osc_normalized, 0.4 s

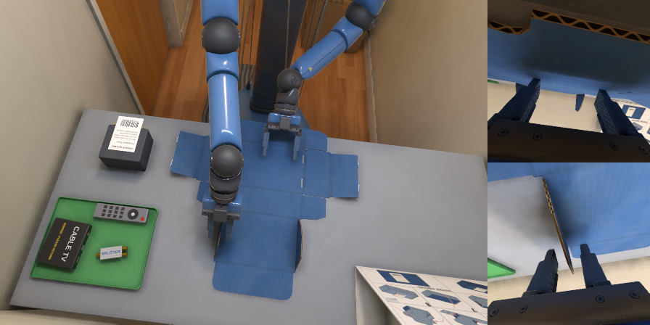R 755 -117 59, 58 -1 -82, 2 100 0, 36. L 480 30 21, 84 0 -54, 0 100 0, 83. Base. Camera 923 -73 896, -41 0 -91, -11 99 5

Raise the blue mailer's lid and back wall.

[0.057, -0.002, -0.081, 0.000, 0.000, 0.000, 0.36, 0.000, 0.000, 0.000, 0.000, 0.000, 0.000, -0.77, 0.000, 0.000, 0.000]
